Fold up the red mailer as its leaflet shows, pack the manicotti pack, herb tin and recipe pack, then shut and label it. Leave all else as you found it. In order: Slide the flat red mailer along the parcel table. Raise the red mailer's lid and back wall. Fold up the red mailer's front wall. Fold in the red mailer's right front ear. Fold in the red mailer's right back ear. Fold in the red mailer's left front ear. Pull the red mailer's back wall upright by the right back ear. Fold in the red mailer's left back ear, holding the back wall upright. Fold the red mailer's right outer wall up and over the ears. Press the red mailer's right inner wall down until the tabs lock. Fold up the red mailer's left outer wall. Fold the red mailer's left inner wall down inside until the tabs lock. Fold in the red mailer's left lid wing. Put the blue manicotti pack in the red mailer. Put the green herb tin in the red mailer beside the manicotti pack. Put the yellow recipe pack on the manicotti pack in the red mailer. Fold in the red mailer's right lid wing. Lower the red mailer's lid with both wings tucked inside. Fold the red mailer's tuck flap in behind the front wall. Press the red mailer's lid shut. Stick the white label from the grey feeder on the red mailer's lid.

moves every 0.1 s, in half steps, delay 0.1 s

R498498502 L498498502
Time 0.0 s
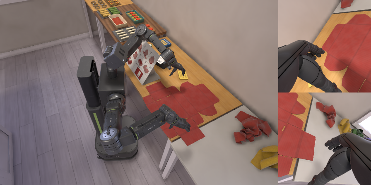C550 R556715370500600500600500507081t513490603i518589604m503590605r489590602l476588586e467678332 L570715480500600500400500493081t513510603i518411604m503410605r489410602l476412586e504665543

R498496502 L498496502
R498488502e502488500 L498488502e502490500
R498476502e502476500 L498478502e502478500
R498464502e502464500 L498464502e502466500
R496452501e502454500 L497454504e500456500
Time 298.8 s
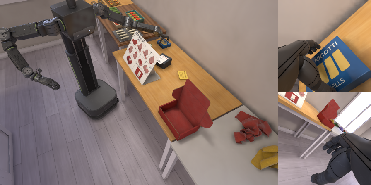C550 R339733462535593493591464478060t512503604i518576606m504575605r490576602l477575592e264659515 L565757648505600503414505450081t513522596i518397595m503395594r490394592l475398574e469696639

Lt500505498i500498499m500500501
Lt500504498i500499499
Lt500502499i500502502m500501502r500502502l501502502
Lt500497502i500504504m500505504r500504504l501504504
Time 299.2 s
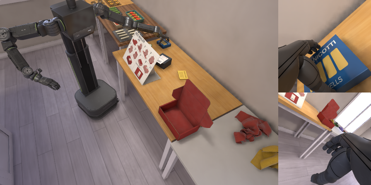C550 R339733462535593493591464478060t512503604i518576606m504575605r490576602l477575592e264659515 L565757648505600503414505450081t513527594i518396594m503395595r490394592l475398574e469696639

Lr500505504l501504504
Lt500496503i500507504m500506504r500506504l501504504
Lt500497502i500503501m500506503r500506504l500504503
Lt500499500m500505503r500506503l500504504
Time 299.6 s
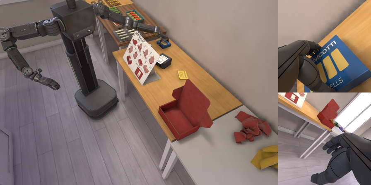C550 R339734462535593493591464478060t512503604i518576606m504575605r490576602l477575592e264659515 L565757648505600503414506450081t513523597i518401598m503401600r490401597l476403579e469696639

Lt500503497m500505503r500505503l500504504
Lt500497501i500504502m500501500r500501500l500505504
Lt500488505i500507503m500501499
Lt500478509i500511505m500502500r500501500
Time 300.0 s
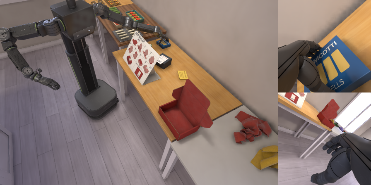C550 R339734462535593493591464478060t512503604i518576606m504575605r490576602l477575592e264659515 L565757648505600503414505450081t513521597i518403599m503404601r490403598l477410584e469696639

Li500511504m500504501
Lt500482506i500514505m500508502r500503501l500501500
Lt500483505i499515505m500509502
hold
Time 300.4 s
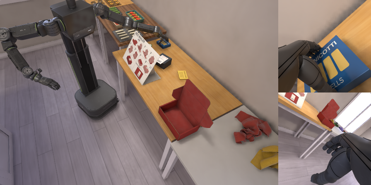C550 R339734462535593493591464478060t512503604i518576606m504575605r490576602l477575592e264659515 L565757648505600503414505450081t513517600i518404600m503405602r490404598l477413586e469696639

hold
Li500514505m500507502l499498499
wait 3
L500494502
L500486502t498485504i500516505m500508502r500503501
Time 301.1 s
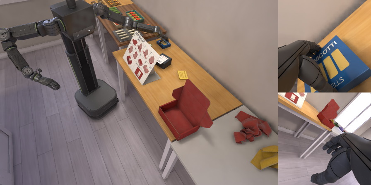C550 R339734462535593493591464478060t512503604i518576606m504575605r490576602l477575592e264659515 L565757648505600503414506450081t513516600i518403600m503405602r490404598l477412586e469696639

L500474502
L498460500
L496442499
L492432499
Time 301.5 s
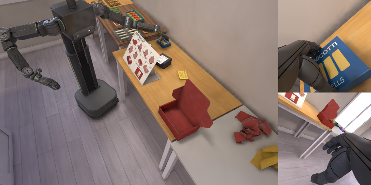C550 R339733462535593493591464478060t512503604i518576606m504575605r490576602l477575592e265659515 L565752648505600503414505450081t513516600i518404600m503405602r490404598l477412586e468696643

L494446501
hold
hold
Lt498486504i499515505
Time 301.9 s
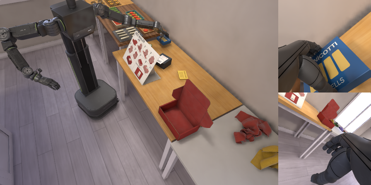C550 R339733462535593493591464478060t512503604i518576606m504575605r490576602l477575592e264659515 L564744648505600503414506450081t513516600i518404600m503405602r490404598l477412586e467695646

hold
L494492501500502500500
L473466501500514500500
L447434501500530500500
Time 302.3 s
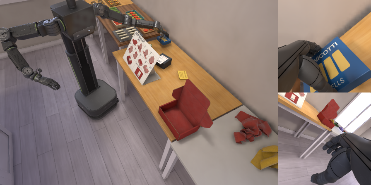C550 R339733462535593493591464478060t512503604i518576606m504575605r490576602l477575592e264659515 L564744648505600503413505450081t512517600i518404601m503405603r490405599l477412586e466695648

L421418496500546502500
L406420491499556504500
L399438486499560504500
L395458485499562504500m501507501r501503502
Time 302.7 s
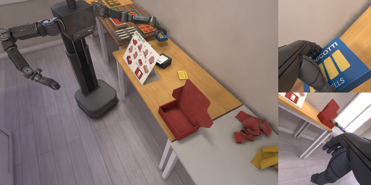C550 R339733463535593493591464478060t512503604i518576606m504575605r490576602l477575592e264659515 L551732647505600502403505475081t512517600i518404601m503405603r490405599l477412586e453691666

L393476487501564504500
L392486489501564504500
L394490489501564504500t498487503r500506502
L394492489499564504500
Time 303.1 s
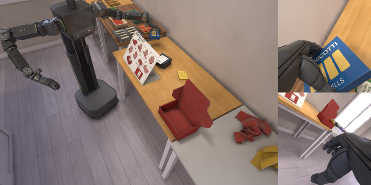C550 R339733462535593493591464478060t512503604i518576606m504575605r490576602l477575592e264659515 L533727644504600501401503512081t512517600i518404601m504405602r490405599l477412586e437693675

L395492487499564504500e421494533
L395492487499564504500e424490529
L395492487499564504500e428488526
L395492487499562504500
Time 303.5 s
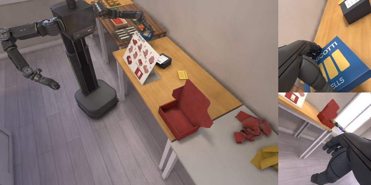C550 R339733462535593493591464478060t512503604i518576606m504575605r490576602l477575592e264659515 L515726642502600500412502548081t513516600i518404601m504405602r490405599l477412586e424692680

L395494485499564504500
L399494486499560504500
L429496489500544502500
hold
